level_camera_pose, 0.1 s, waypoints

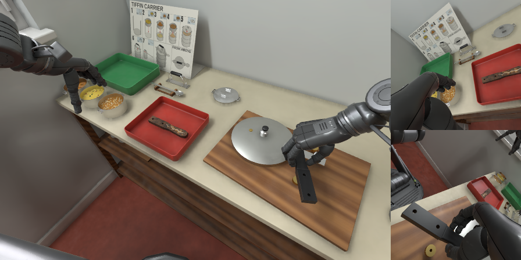R 246 451 278, 0 100 0, -99 0 15, 25, tips 15 25 124, 24 65 125, 7 66 125, -10 40 62, -21 38 55. L -309 316 429, 0 100 0, -22 0 -97, 96, tips 15 12 123, 21 -106 124, 4 -106 125, -13 -107 122, -28 -104 102. Base. Camera 1368, -5 75 67, 100 7 0
R562613319500600500401500515025t500500500i500500500m500500500r500500500l500500500 L423579357500600500478500403096t500500500i500500500m500500500r500500500l500500500 B500500500

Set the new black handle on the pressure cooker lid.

R564613320500600500406500533011t501518495i499491497m499491497l500501500
